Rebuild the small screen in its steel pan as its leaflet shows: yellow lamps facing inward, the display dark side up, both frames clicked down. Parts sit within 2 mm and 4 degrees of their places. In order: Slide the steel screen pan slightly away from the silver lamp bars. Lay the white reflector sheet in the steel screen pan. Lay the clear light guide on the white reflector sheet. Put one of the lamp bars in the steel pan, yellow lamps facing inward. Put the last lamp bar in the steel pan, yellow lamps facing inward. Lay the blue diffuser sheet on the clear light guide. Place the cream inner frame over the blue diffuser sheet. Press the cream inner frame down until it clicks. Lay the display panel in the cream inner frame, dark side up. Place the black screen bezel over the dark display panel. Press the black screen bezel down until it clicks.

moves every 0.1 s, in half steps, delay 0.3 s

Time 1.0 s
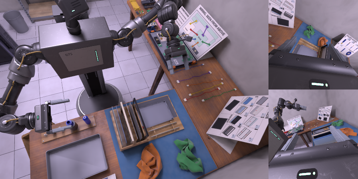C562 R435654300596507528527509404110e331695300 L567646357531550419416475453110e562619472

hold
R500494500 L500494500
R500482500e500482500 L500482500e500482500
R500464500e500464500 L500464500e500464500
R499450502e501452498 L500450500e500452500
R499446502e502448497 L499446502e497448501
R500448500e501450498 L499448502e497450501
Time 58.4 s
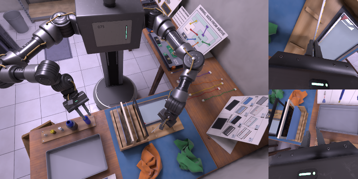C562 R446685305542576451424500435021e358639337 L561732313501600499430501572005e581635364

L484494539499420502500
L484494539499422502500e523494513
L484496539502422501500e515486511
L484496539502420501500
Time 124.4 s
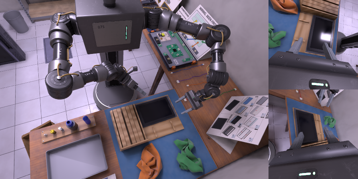C562 R523695350578556471524431432070e426634324 L582705329439576478467500594070e620627406

done
